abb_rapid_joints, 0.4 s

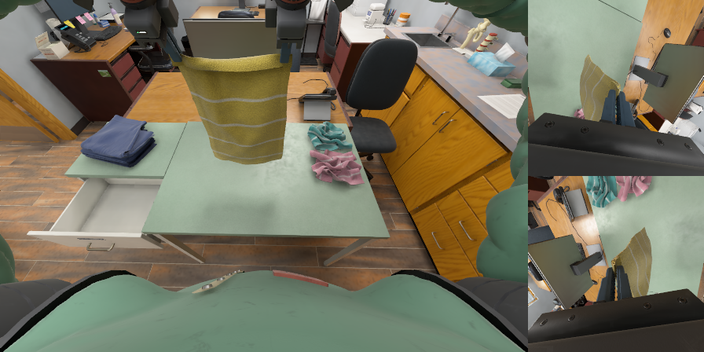R joints 104 37 -76 129 84 -102 1, 604 -47 1338, 46 -1 -89, -89 2 -46, 6. L joints 102 57 -74 133 86 -97 -16, 609 208 1337, 47 -1 -88, 88 -2 47, 4. Torso joints 762. Base. Head 0 54. Camera 136 2 1510, 58 0 -82, 0 -100 0
T_ROB_R: MoveAbsJ [104.2,36.8,-76.5,129.2,84.4,-101.6,1.5], vmax, fine, tool0;
T_ROB_R: g_MoveTo 5.8;
T_ROB_L: MoveAbsJ [102.4,57.0,-73.9,133.4,85.8,-97.2,-16.2], vmax, fine, tool0;
T_ROB_L: g_MoveTo 4.1;
Set_torso [761.6];
Set_base [0.0,0.0,0.0];
Set_head [-0.1,54.3];

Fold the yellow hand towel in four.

T_ROB_R: MoveAbsJ [103.8,37.0,-76.6,129.9,84.0,-101.5,2.0], vmax, fine, tool0;
T_ROB_R: g_MoveTo 7.4;
T_ROB_L: MoveAbsJ [101.9,57.2,-74.0,134.2,85.2,-97.0,-15.6], vmax, fine, tool0;
T_ROB_L: g_MoveTo 1.7;
